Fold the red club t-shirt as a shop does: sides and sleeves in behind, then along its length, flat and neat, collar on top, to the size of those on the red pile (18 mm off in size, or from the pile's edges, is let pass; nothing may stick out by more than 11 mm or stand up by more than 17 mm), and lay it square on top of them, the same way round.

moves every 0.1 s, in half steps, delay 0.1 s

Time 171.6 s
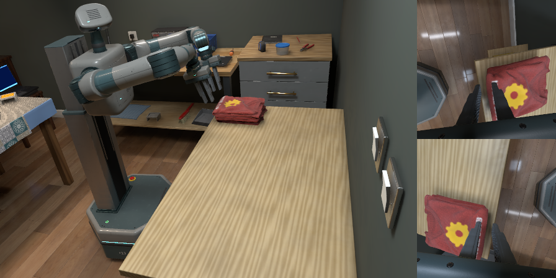C531 R484664621528596502408526529025e449585538 L495664657522596482592474471026e465611751

R499476497503500507500 L500474500
R498486499
R498494499 L498494499502500501500
hold
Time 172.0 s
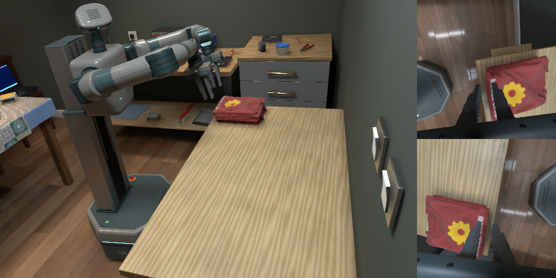C531 R484660621523597504407521530025e448584537 L496660657517597483593479471026e465609750

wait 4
L498500499
hold
hold
R498498499497494501500 L507498497500506500500e502498497
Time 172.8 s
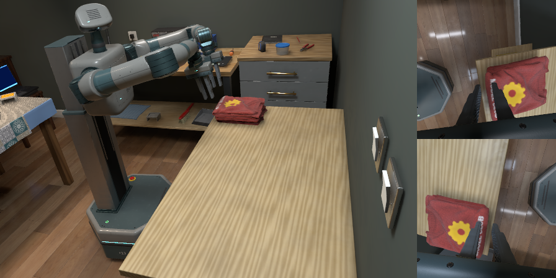C531 R485660621523597504407521530025e448584537 L496660657517597484593479471026e465609749

R498498499497488501500 L516498494503512499500e507498490
R498498499494484501500 L526498491503518499500e511496481
R497500498494480501500 L531498489504520501500
R497498498493478500500 L535498487504522501500
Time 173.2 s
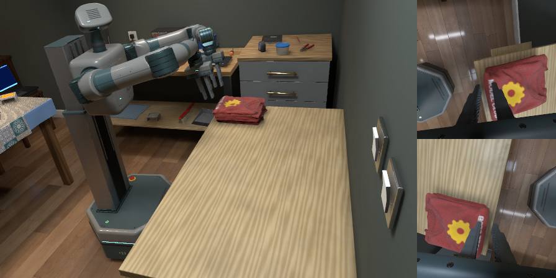C531 R485660621523597503406521525025e448584537 L498660656516597484592479466026e466608748

R497498498493476500500 L540496486504524501500
R498498499493474500500 L544496484504526498500
R498498499493474500500e503498507 L547498483504528498500
R498498499493472500500 L548498482506530499500
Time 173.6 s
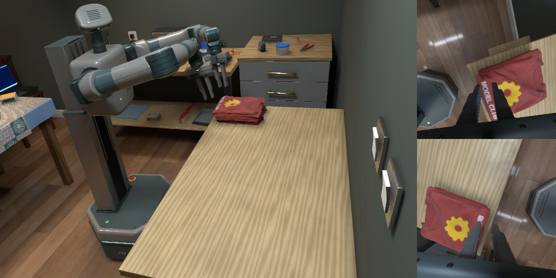C531 R484660621522598502403522512025e448584537 L504660654513598484587481454026e468608744

R498498499490470501500 L550498478506532499503
R497498501490468501500 L552498477506534499500
R499498502490466501500 L552498472506536499506
R500498507490464501500 L552498469506536499500
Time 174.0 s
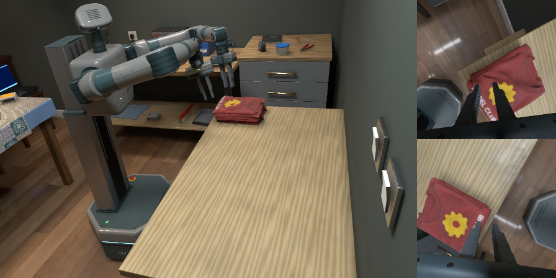C531 R485660621521598501402521496025e448584539 L512660651510598485578482439029e471608738

R501498510490464501504 L554498466506538499509
R502498511488464499500 L552498465506538499500
R506498513488462499506 L552498465507538497509
R507498514488462499500 L549498463507540497500
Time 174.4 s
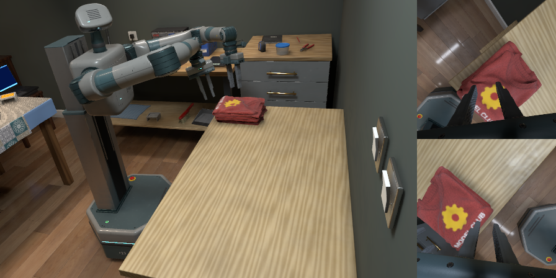C531 R485660622521598500405520476029e449584541 L521660646507599486563485424044e475608729

R509498516488462499507 L547498462507540497510
R509500518488462499500 L544500462508540498500
R511504519488462499508 L542502463508540498511
R513506521490462501500 L539506463506540499500
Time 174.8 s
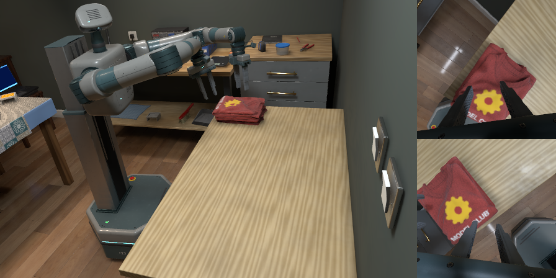C531 R487660625521598498412518455042e451584545 L529660640505599488545487412063e478607718

R514508519490462501509 L536510464506540499511
R514510519490462501500 L532512463506540499500
R516510520488462499509 L526514464507538497510
R516512520488462499500 L519514467507538497500
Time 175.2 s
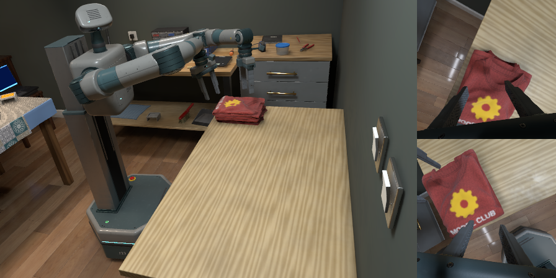C531 R489661628521598497424514437059e452585549 L535662635502600491525490404085e480607706

R516512520488464499508e509506533 L513516470507536497509
R516514520490466501500 L505518474506536499500
R516512520490468501508 L498518477506534499508
R513514521491468499500 L494518479506532499500
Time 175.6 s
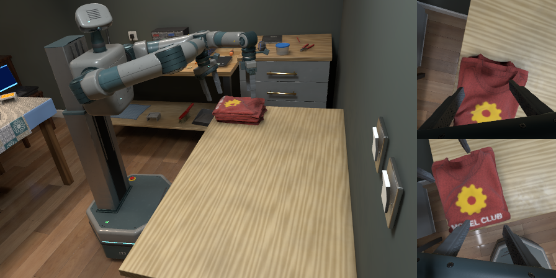C531 R492664631521598495438509422076e454586554 L538665630501600494505494400104e480607697

R514514519491470499506 L493518481506530499505
R512514518493472500500 L492518483506530499500
R513512516493474500504 L494516484504528501500
R513510513493476500500 L494514487504526501500
